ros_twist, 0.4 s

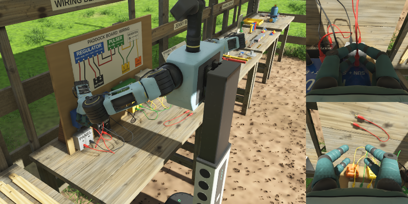R 293 -403 239, 7 2 -100, -18 98 1, 36, tips 19 -26 131, 19 26 131, -19 26 131, -19 -26 131. L 509 276 207, 2 1 -100, -1 100 1, 0, tips 19 8 129, 19 -6 129, -19 -11 130, -19 12 130. Base. Camera -445 1030 992, 49 -72 -49, -83 -56 -2

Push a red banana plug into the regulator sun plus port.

right_twist: {linear: {x: -0.009, y: 0.003, z: -0.018}, angular: {x: 0.00, y: 0.01, z: -0.15}}
right_gripper: {position: 0.036}
right_thumb: {thumb_x: 0.000, thumb_y: 0.000, thumb_z: 0.000}
right_index: {index_x: 0.000, index_y: 0.000, index_z: 0.000}
right_middle: {middle_x: 0.000, middle_y: 0.000, middle_z: 0.000}
right_ring: {ring_x: 0.000, ring_y: 0.000, ring_z: 0.000}
left_twist: {linear: {x: -0.018, y: 0.000, z: 0.004}, angular: {x: 0.00, y: 0.00, z: 0.00}}
left_gripper: {position: 0.000}
left_thumb: {thumb_x: 0.000, thumb_y: 0.002, thumb_z: 0.002}
left_index: {index_x: 0.000, index_y: -0.003, index_z: 0.005}
left_middle: {middle_x: 0.000, middle_y: -0.005, middle_z: 0.002}
left_ring: {ring_x: 0.000, ring_y: 0.002, ring_z: 0.002}
cmd_vel: {linear: {x: 0.000, y: 0.000}, angular: {z: 0.000}}
